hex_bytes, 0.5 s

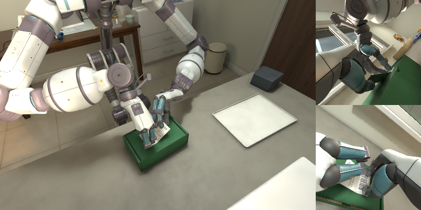R -72 551 400, 0 100 -1, 43 -1 -90, 30, tips 21 33 153, 30 83 154, 6 83 155. L -13 525 439, -15 50 -85, 43 81 40, 30, tips 22 -31 154, 29 -81 155, 6 -81 154. Base. Camera 1420, -3 69 72, 100 5 0

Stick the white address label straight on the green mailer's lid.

800800800800800800B8180080080080180980D80080080076787375F800800800C467F97E57F5800800800800800800800800800
